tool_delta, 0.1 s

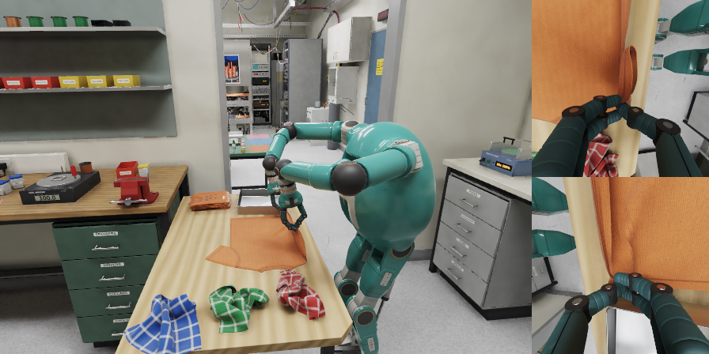R 70 612 1340, 24 97 2, -97 24 -9, 0, tips 0 0 141, 12 -1 143, -12 4 145. L 102 547 1030, 17 98 2, 98 -17 9, 0, tips 0 4 141, 12 -7 144, -12 -5 144. Base. Camera 668, -1 32 95, 100 2 0

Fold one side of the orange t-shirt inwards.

R500506500504500500500t500519487i500485491m500479488 L500483503497500497500t500480487i500518491m500517491
